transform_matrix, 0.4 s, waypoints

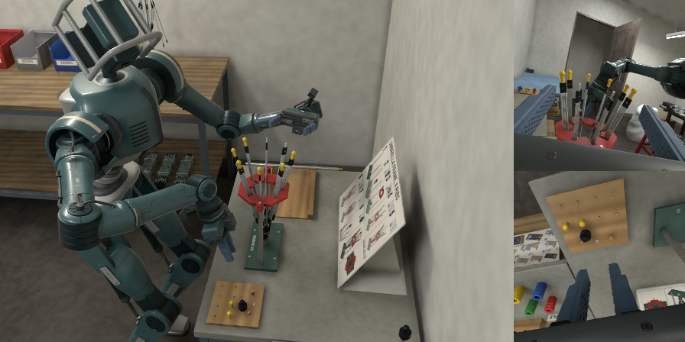R 449 -237 185, 30 1 -95, -18 98 -5, 24. L 501 161 344, -14 -96 23, -99 15 1, 100. Base. Camera 828 -1162 1149, -25 78 -58, 95 30 -2
right matrix: -0.936 -0.178 0.303 0.449 -0.185 0.983 0.006 -0.237 -0.299 -0.051 -0.953 0.185; gripper: 0.024
left matrix: 0.046 -0.989 -0.142 0.501 0.226 0.148 -0.963 0.161 0.973 0.012 0.230 0.344; gripper: 0.100
base: 0.000 0.000 0.000

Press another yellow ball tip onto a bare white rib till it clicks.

right matrix: -0.935 -0.186 0.301 0.455 -0.179 0.983 0.051 -0.269 -0.306 -0.006 -0.952 0.061; gripper: 0.025
left matrix: 0.046 -0.989 -0.142 0.501 0.226 0.149 -0.963 0.161 0.973 0.012 0.230 0.344
